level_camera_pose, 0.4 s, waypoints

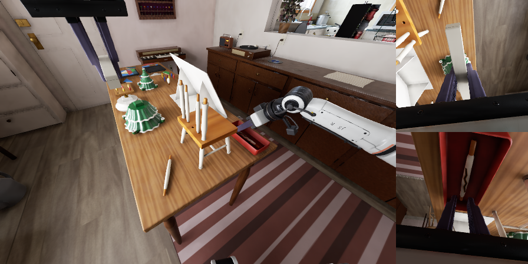R 204 396 471, -31 81 49, -85 0 -53, 24. L -211 108 333, -18 94 29, -85 0 -52, 21. Base. Head -8 42. Camera 442, 0 67 74, 100 0 0
R551599368469581549415500447024 L447527333482594529415500448021 B500500500 E500500

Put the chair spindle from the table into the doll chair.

R539566349469582549415500447032 L447527333482594529415500448000
